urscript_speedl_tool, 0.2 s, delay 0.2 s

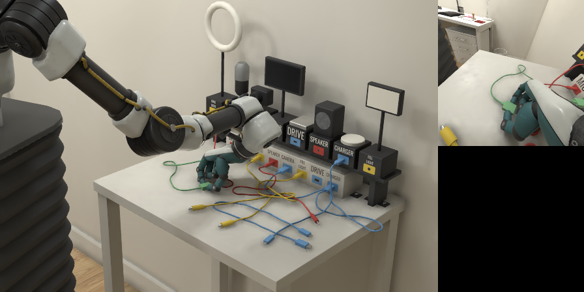R -27 811 1554, -33 91 -23, -58 0 82, 8, tips 21 29 108, 18 61 109, 6 45 62, -10 43 56, -22 42 51. Base. Camera 809, 0 41 91, 100 -1 0

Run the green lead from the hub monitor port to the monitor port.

speedl(in_tool([0.031, 0.001, -0.072, -0.07, 0.01, 0.13]), a=5)
rq_move(186)
set_thumb([-0.016, -0.011, -0.006])
set_index([-0.005, 0.027, -0.005])
set_middle([0.000, -0.003, 0.022])
set_ring([0.001, -0.009, 0.027])
set_little([-0.002, -0.008, 0.017])
set_base([0.000, 0.000, 0.00])
